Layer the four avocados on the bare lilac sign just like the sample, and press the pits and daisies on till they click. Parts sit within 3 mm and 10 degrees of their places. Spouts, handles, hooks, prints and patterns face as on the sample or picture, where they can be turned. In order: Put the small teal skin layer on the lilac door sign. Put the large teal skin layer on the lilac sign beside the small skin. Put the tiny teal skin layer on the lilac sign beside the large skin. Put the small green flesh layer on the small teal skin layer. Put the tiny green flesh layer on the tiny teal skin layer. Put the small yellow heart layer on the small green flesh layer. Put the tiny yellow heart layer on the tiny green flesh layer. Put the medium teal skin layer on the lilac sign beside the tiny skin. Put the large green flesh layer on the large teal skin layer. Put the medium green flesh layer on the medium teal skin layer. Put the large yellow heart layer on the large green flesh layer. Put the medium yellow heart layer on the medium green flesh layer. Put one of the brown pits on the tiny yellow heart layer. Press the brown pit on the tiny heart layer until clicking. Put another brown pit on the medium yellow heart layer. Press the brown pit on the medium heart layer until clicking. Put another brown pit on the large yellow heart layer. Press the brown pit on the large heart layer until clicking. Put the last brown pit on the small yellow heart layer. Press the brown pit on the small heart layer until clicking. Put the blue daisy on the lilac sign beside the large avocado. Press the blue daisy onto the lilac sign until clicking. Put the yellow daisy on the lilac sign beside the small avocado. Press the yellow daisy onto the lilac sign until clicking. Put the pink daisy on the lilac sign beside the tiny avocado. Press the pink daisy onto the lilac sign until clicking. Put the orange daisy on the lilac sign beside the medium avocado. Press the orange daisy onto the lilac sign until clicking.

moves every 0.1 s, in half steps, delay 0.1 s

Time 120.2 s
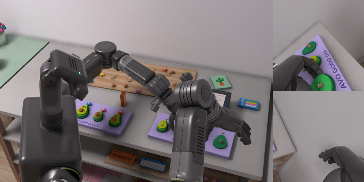C539 R549679410500600500598500521096t515488623i521606624m504606625r487607622l472604602e507672340 L533751490500600500407500536049t514486624i525422625m506422625r490457556l478458551e456701556

L498498501t500504500i500497500m500496500
Lt500503500m500497500r500501502l500501501
Lt500501500r500502504l500502504
Li499499500r500503505l501503504
Lr500501506l501501505
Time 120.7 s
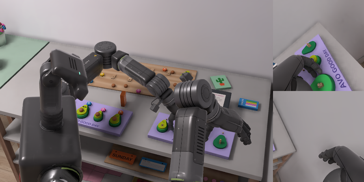C539 R549679410500600500598500521096t515488623i521606624m504606625r487607622l472604602e507672340 L533752490500600500407500536056t514489624i525418625m506418625r490458558l478459552e456701556

Lt501500500
Lr500500504l500500503
hold
Lr500500502l500500502
hold
L498488501r500500501l501500501
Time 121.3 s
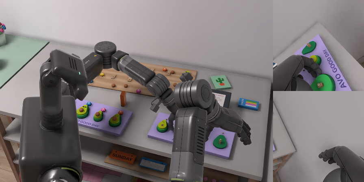C539 R549679410500600500598500521096t515488623i521606624m504606625r487607622l472604602e507672340 L533751490500600500407500536056t515489624i524418625m506418625r490460565l478461559e456701556

L497470503e498482501
L488452518499492498500e484474509
L475442542500484500500
L459450570500474500500t500505500i500494500m500494500
L451466591500468500500t500507500i500493500m500493500
